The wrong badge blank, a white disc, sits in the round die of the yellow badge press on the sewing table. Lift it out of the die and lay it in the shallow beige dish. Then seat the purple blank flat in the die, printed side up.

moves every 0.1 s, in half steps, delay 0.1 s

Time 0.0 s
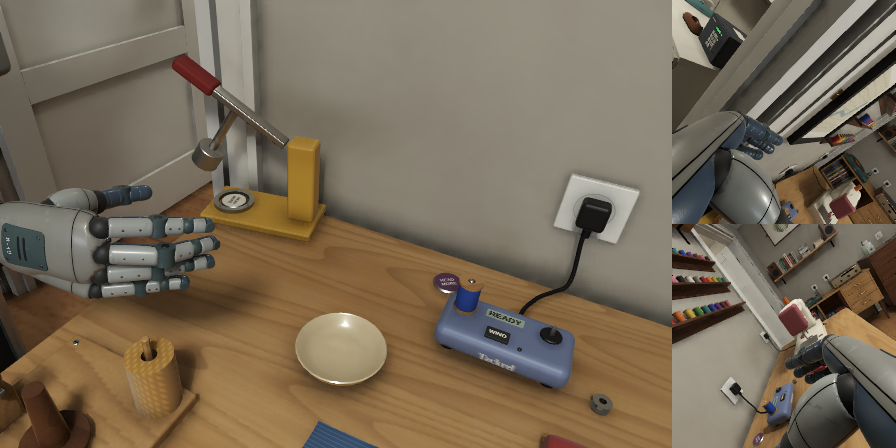C535 R466566347569521569572490431093t515490622i521603619m504605623r487605619l472602598e376489349 L429482444559515420422486440093t515510622i521397619m504395623r487394619l472398598e386502546

hold
Rm500499500
Ri498500500m500485501r500493502l500498501
Ri496500500m500461494r500464501l501481507
Ri495500500m501442477r501442485l504457503
Rm502449466r503439464l509440482
Rm502471471r504462462l509452467
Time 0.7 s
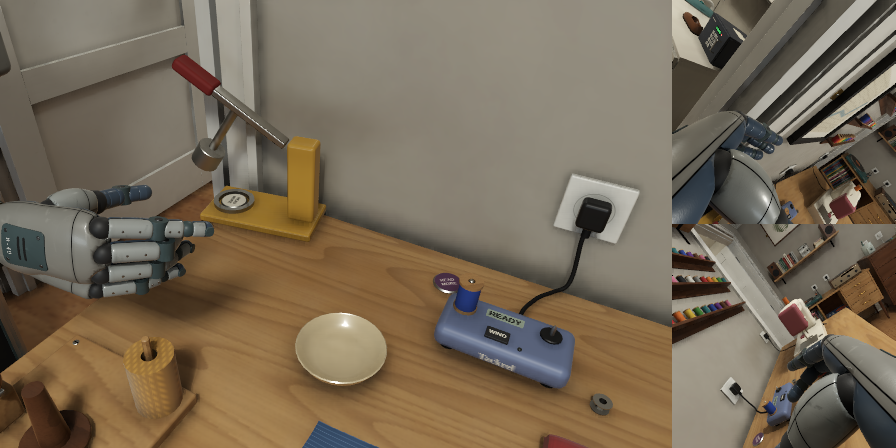C535 R466566347569521569572490431070t515490622i517603619m505547604r488547607l475558602e376489349 L429482444559515420422486440093t515510622i521397619m504395623r487394619l472398598e386502546

Rr503484472
Rm501497493r501496488l503493484
Rt500501500i500499500r500499495
R499500506496496503500t500512500i499489503r500500497l501499498
R498500517493488505500t500512500i499490503
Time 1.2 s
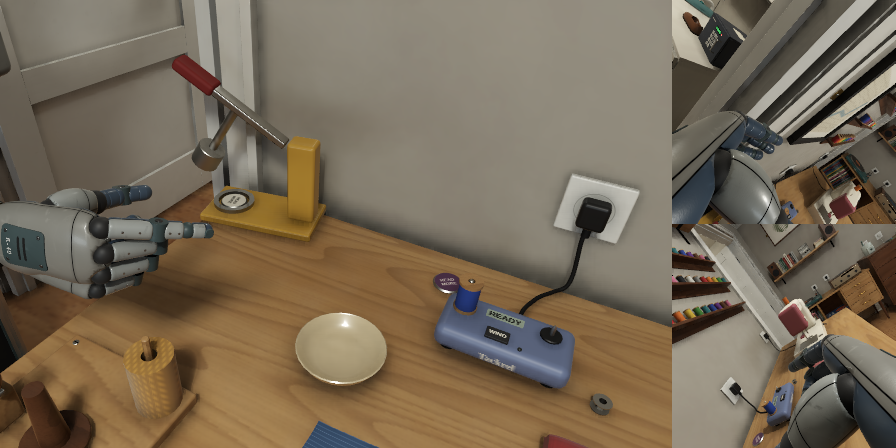C535 R466566347568522569573489432060t515493622i516600619m507536587r491532579l481533572e376488349 L429482444559515420422486440093t515510622i521397619m504395623r487394619l472398598e386502546

R499500529489480508500t500511500
R500502536486476511500t500509495i500493499
R498504539486474511500t500511487i500489489
R498504539486472511500t500509487i501487484
R496504540483472512500t501510489i501490486
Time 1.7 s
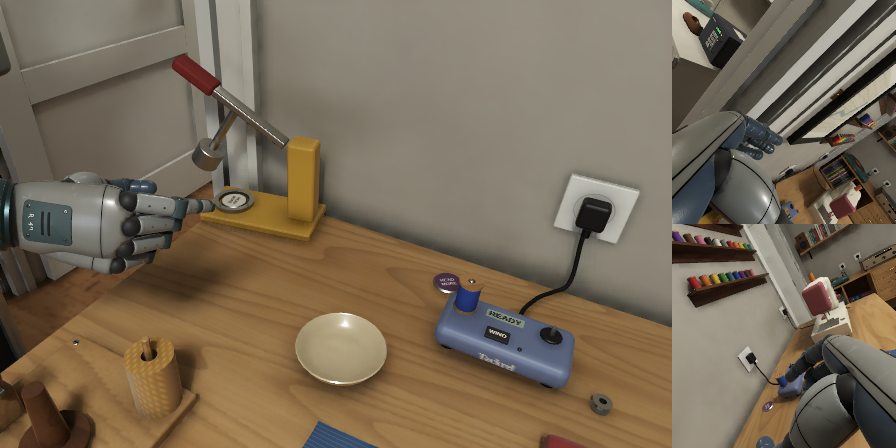C535 R465567357549537579587490451032t515512611i515582613m507536587r491532578l481532571e377486354 L429482444559515420422486440093t515510622i521397619m504395623r487394619l472398598e386502546

R495506542483472512500t502512492i502490492
R495508542484472510500t501506497i500501500r500499499l501500500
R495510542482472509500t500508498i501492497m500499498r500499497l501500498
R492512543482472509500t500504499i500495499m499500500r500499500l501500500
R490512542482470509500t501507498i502490496m500499499r500499498l501500499
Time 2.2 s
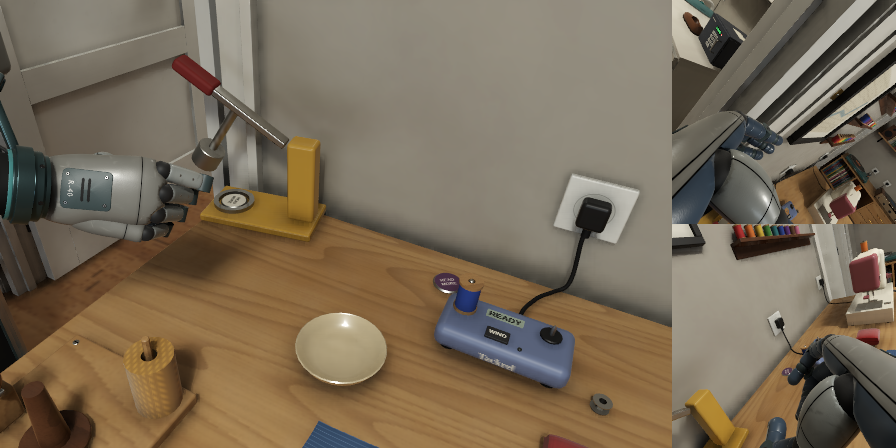C535 R462570369523554581597493477014t517524605i517572605m506536585r491531577l482532570e380484362 L429482444559515420422486439093t515510622i521397619m504395623r487394619l472398598e386502546

R489514544483472507500t500501499i500499500m500501501r500500501l500500501
R489516546483472507500t500504498i501494498m500500499r500500498l501500499
R487518545481472506500t500497500i500501501m500501501r500501500l500501501
R484520546482472505500t500498500i499502501
R483522547483472503500t500497501i499503502r500500501
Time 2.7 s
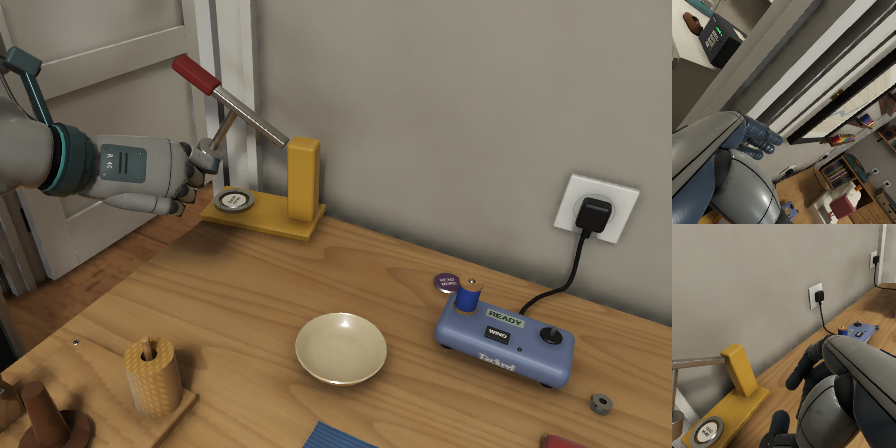C535 R458576381498568574600497505011t517526603i518569604m506536586r492532578l482532570e383484370 L429482444559515420422486439093t515510622i521397619m504395623r487394619l472398598e386502546

R481526547482472500500
R479530547482470500500
R480532550482472500500
R484536555480472499500
R486540560480472499500
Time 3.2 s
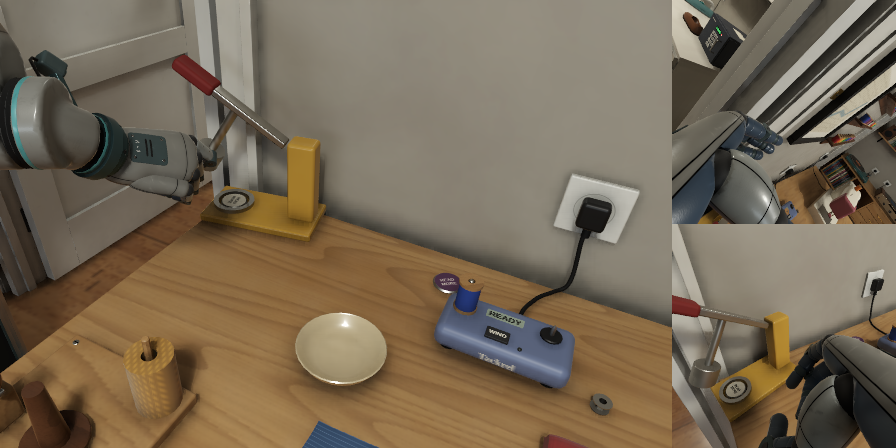C535 R452585394480579557595501532013t517525604i517570606m506537586r492531578l481533570e387485379 L429482444559515420422486439093t515510622i521397619m504395623r487394619l472398598e386502546

R494542566482472500500e520516537
R501546570482472500500e522522533
R508552573482472500500e525528521
R515552577484474501500e527534513
R522552578485476499500e530542515
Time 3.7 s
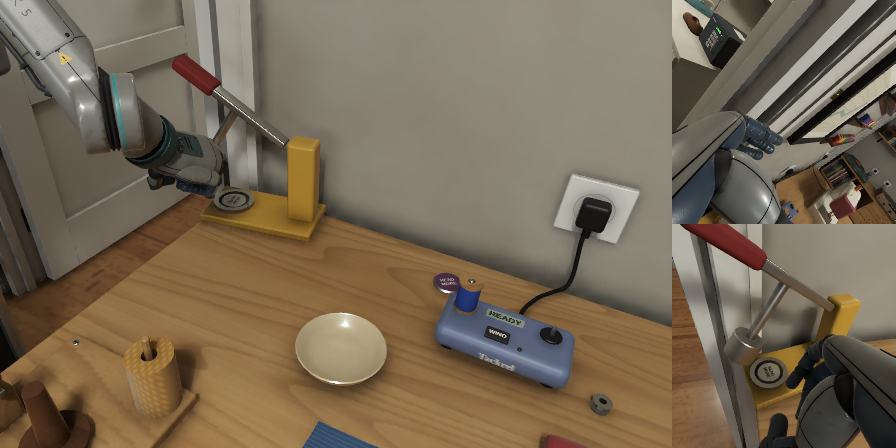C535 R453598414467587536583509556013t517525604i517570606m506537586r492531578l481533570e393492386 L429482444559515421422486439093t515510622i521397619m504395623r487394619l472398598e386502546

R526552578487480500500e531550518
R526544564489484499500e527546518
R522532546494490499500e520538523
R514516527496496498500e511522519
R505506509498498499500
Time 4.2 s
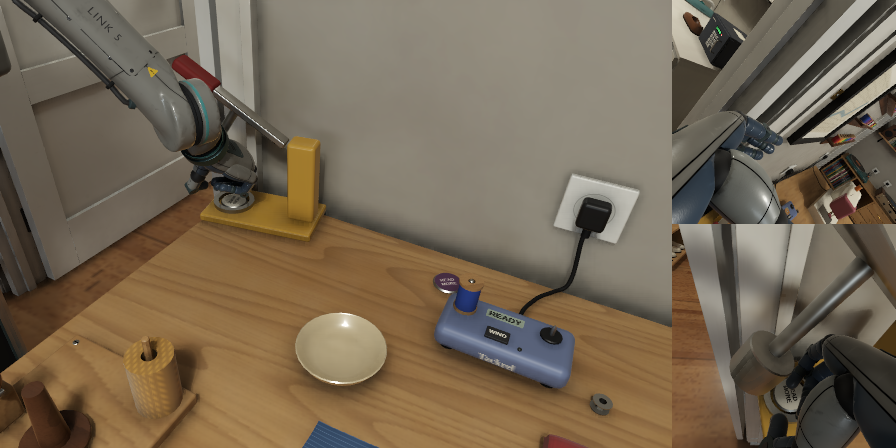C535 R458609428462590524574514565013t517525604i517570606m506537586r492531578l481533570e400503392 L429482444559515420422486439093t515510622i521397619m504395623r487394619l472398598e386502546

hold
hold
hold
hold
R517512511502494501500
R532524520503486504500
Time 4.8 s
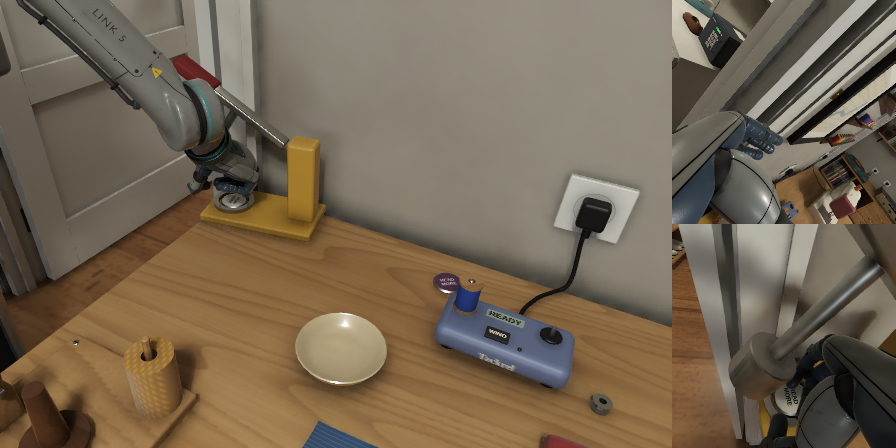C535 R459609428462590523574514566013t517525604i517570606m506537586r492531578l481533570e401506393 L429482444559515420422486440093t515510622i521397619m504395623r487394619l472398598e386502546

R526528520503484504500
R516524512503488504500
R507518508502494501500
R503512504
R502510501
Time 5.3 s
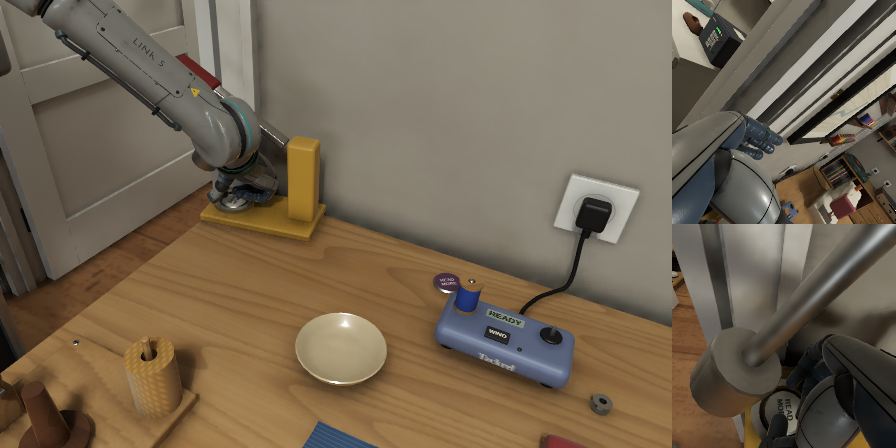C535 R464615432458588521566514574013t517525604i517570606m506537586r492531578l481533570e405517394 L429482444559515420422486440093t515510622i521397619m504395623r487394619l472398598e386502546

R500510500500500500500
Ri500501500
hold
Ri499503501
hold
Ri499504502
R497502496
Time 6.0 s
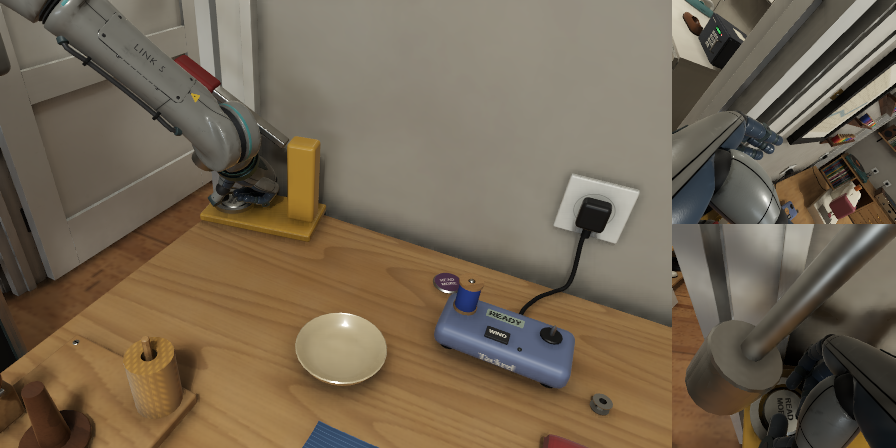C535 R464616432458588521566514574012t517525604i518569604m506537586r492531578l481533570e405518394 L429482444559515420422486440093t515510622i521397619m504395623r487394619l472398598e386502546

R496502496
R496502496i499504502
R496504494
R496504494
R496504496
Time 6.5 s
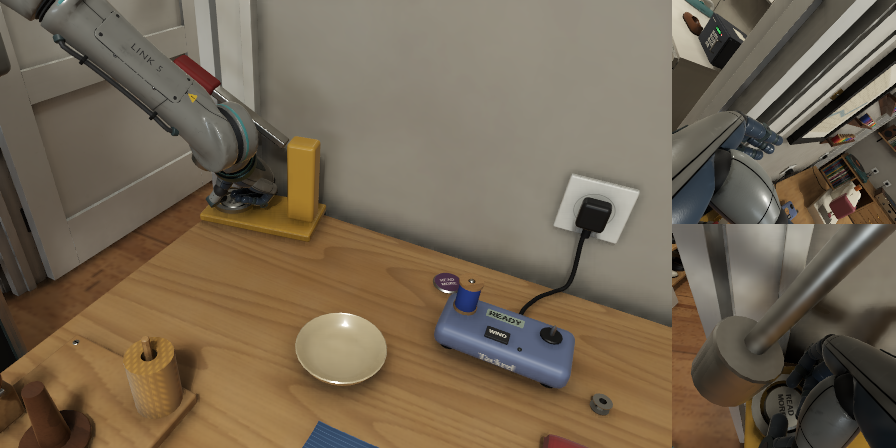C535 R463616431458588521566514574014t517525604i517571606m506537586r492531578l481533570e405517394 L429482444559515420422486440093t515510622i521397619m504395623r487394619l472398598e386502546

R496500498
Ri499501501
R501496503
R504494504i500499500
R506496505
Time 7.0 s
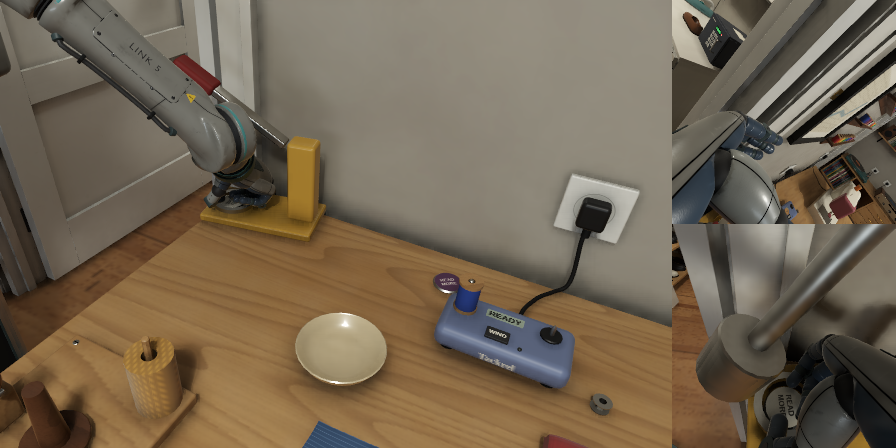C535 R463615431458588521566514574015t517525604i517573607m506537586r492531578l481533570e404516394 L429482444559515420422486440093t515510622i521397619m504395623r487394619l472398598e386502546

R504500506i500498499
R503504504
R502506501i500499499
R498506499
R496506498
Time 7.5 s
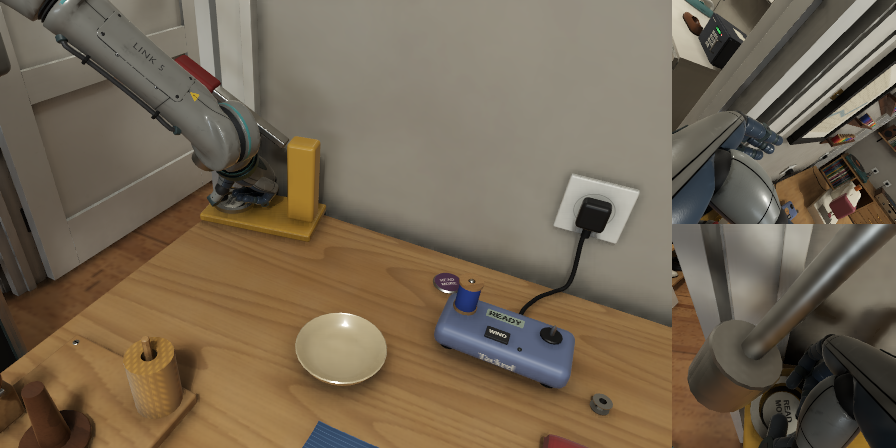C535 R464616432458588521566514574013t517525604i517570605m506537586r492531578l481533570e405517394 L429482444559515420422486440093t515510622i521397619m504395623r487394619l472398598e386502546

R497504496
hold
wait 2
Rt500505500i500496500
hold
Ri500498500
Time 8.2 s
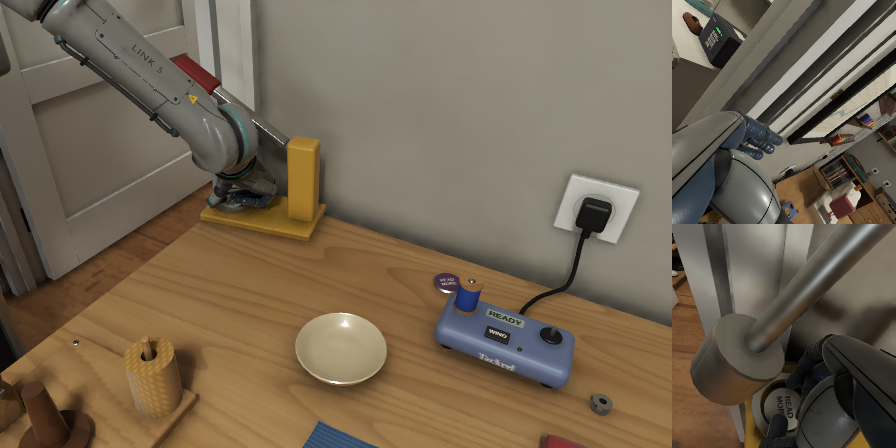C535 R464616431458588521566514574010t517527604i517569605m506537586r492531578l481533570e405517394 L429482444559515420422486440093t515510622i521397619m504395623r487394619l472398598e386502546

Rt501502500i500501500
Rt501502500
Rt500498500i500499500
Rt500499499i501496499m500499498r500499497l501499499
Rm500498496r500499496l501499497
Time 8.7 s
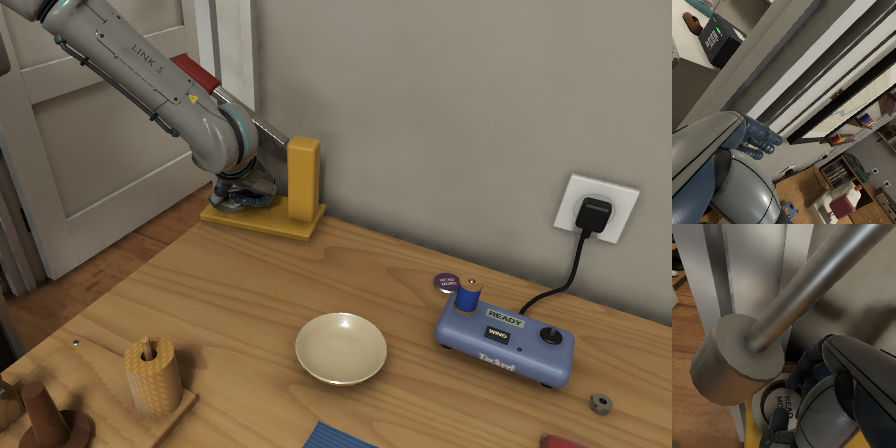C535 R464616431458588521566514574008t517529604i518569605m506536586r492531578l482532570e405517394 L429482444559515420422486440093t515510622i521397619m504395623r487394619l472398598e386502546

Rt500501499m500498496r500499496l501499496
Ri500497499m500498496r500499496l501499496
Rm500499496r500499496l501500497
Rr500499496l501500498
Rm500500498r500500497
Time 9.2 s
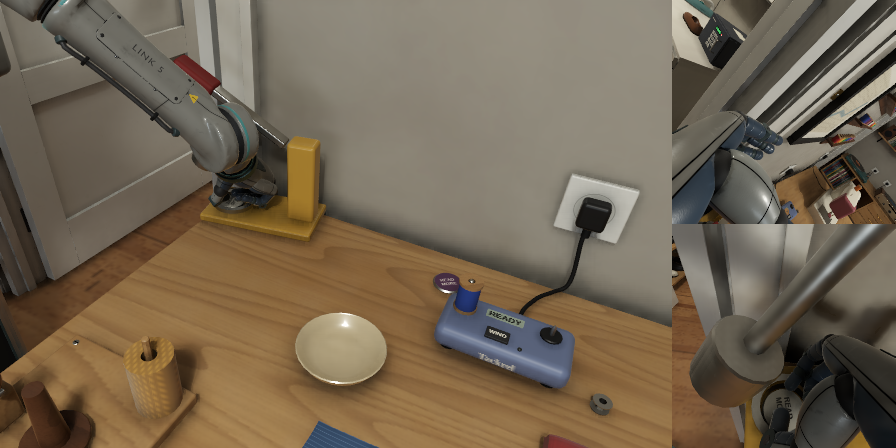C535 R464616431458588521566514574005t517530603i518566604m507534579r492530571l482531564e405517394 L429482444559515420422486440093t515510622i521397619m504395623r487394619l472398598e386502546

hold
Rr500500498l501500500
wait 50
R499500497501500498500
R497498496
R499498497503500499500
R500496500t500501500i500498500m500500499
R500496500501500498500i500498500
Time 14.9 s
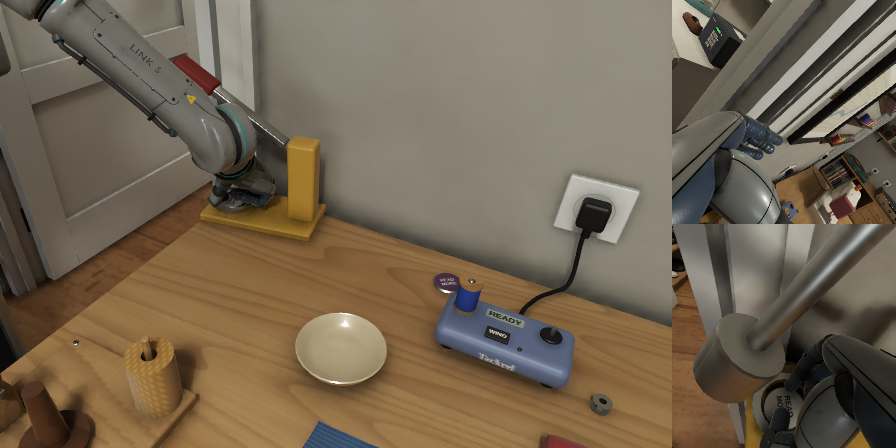C535 R463616431459588522566512574004t517530603i518565604m507534579r492530571l483531564e404516393 L429482444559515420422486440093t515510622i521397619m504395623r487394619l472398598e386502546

R500494500501500498500t500504501i500496500m500502508r499502507l499501507
R500494500503500499500t500504501i500496500
R500494500500500500500i501496500
R498494499497500501500t500503500i501496499
R498494499496500503500i501495499
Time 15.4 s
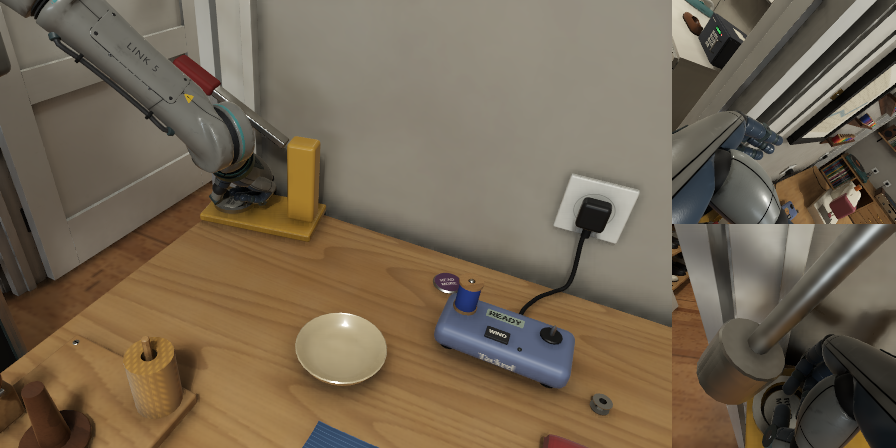C535 R463614431459589523566512574000t517535604i519560604m507536586r491531578l481532570e404515393 L429482444559515420422486440093t515510622i521397619m504395623r487394619l472398598e386502546

R498496499t500501500i500495499e500498500
R499496497499500502500t500497500i500496499e500498496
R499496497496500503500t500500499i500499499e500498500
R500496500t500503499i500498499m500499497r500499497l501500498e499498506
R500494500496500503500t500504500m500501500r500499500l501501501e499498506
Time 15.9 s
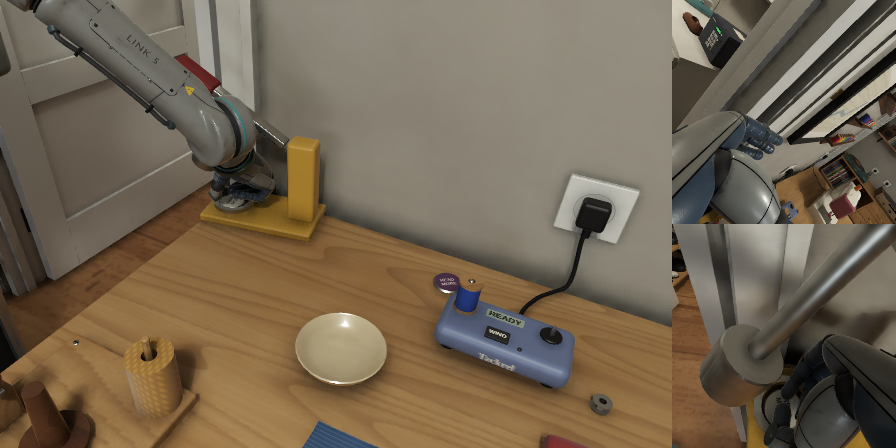C535 R463613430457588520566515574000t517536603i520554603m507536586r491532578l481532570e404514394 L429482444559515420422486440093t515510622i521397619m504395623r487394619l472398598e386502546

Rt500504501e499498502
R500496500499500502500t500504501r500500501
Rt500504500l500500501
hold
Rt500503500
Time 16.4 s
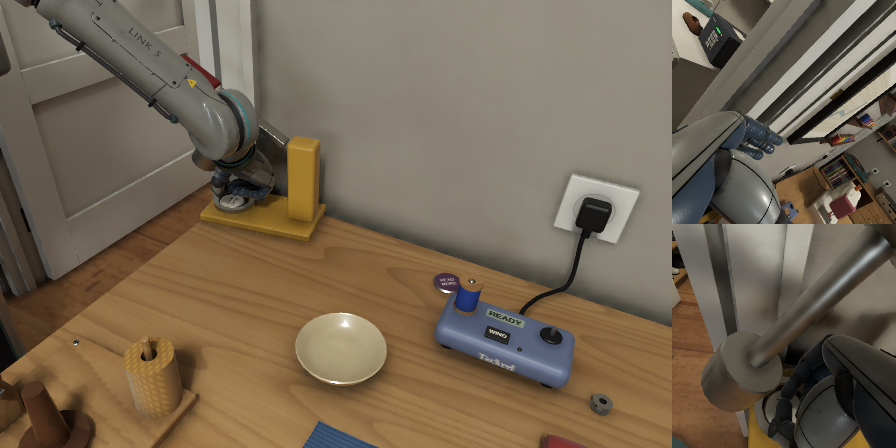C535 R463612430456588519566517573000t517542605i520554603m507537586r491531579l482532571e404514394 L429482444559515420422486440093t515510622i521397619m504395623r487394619l472398598e386502546

Ri500499500
Rt500498499
R500502500501500498500t500494500i499503501
R502506501504500496500t499489500i498511502
R504510504t500487500i498516502
R505512507t499490499
R504512506t500493499
